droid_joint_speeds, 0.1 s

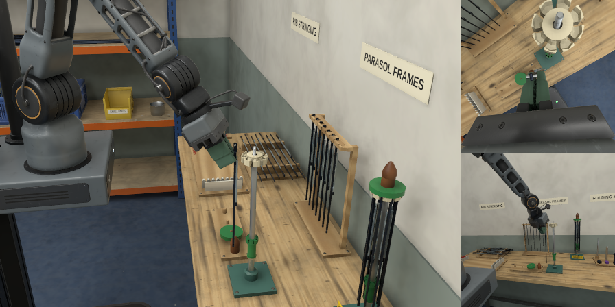R joints 37 11 125 26 14 144, 437 -253 272, 48 -22 -85, -41 -91 0, 2. Torso joints 523. Camera 296 -1070 654, 17 90 -41, 98 -18 0

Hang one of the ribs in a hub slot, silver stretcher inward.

[0.16, 0.14, -0.19, 0.05, 0.09, -0.08, 1.00, 0.000]
